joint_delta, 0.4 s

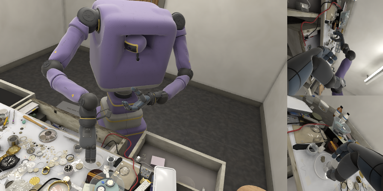R joints 50 41 -46 81 30 -66 47, 617 -343 44, 0 1 -100, 97 -26 0, 37, tips 17 14 106, 26 66 107, 7 66 107. L joints 39 12 -65 84 144 -23 45, 437 -137 165, -16 -76 63, -47 62 63, 59, tips 16 -3 105, 26 -78 106, 7 -78 106. Torso joints 354. Camera 1175 -460 720, -73 39 -56, 38 91 14

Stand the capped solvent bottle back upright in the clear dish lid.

R520515495526518473504507t500495500i500505500m500505500 L500500500500500500500501t500500500i500500500m500500500
